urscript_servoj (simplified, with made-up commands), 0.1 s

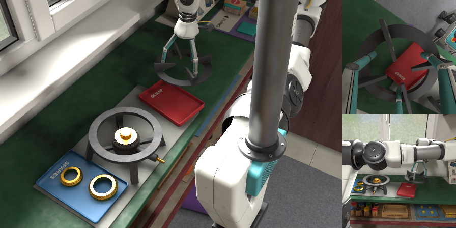R joints -31 98 39 102 -83 88 101, 463 -446 139, 1 3 -100, -10 99 3, 135, tips 0 -76 206, 63 36 206, -64 37 206. Torso joints 245. Base. Camera -58 434 966, 37 -58 -73, -83 -56 2
servoj([-0.5344, 1.7041, 0.6789, 1.7742, -1.4490, 1.5344, 1.7577])
rq_move(58)
set_thumb([0.000, -0.076, 0.206])
set_index([0.063, 0.036, 0.206])
set_middle([-0.064, 0.037, 0.206])
set_torso([0.245])
set_base([0.000, 0.000, 0.0000])

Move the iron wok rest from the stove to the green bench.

servoj([-0.5081, 1.6418, 0.6650, 1.6344, -1.5023, 1.5741, 1.5808])
rq_move(0)
set_thumb([0.000, -0.117, 0.190])
set_index([0.116, 0.071, 0.178])
set_middle([-0.117, 0.070, 0.178])
set_base([0.000, 0.000, -0.0001])
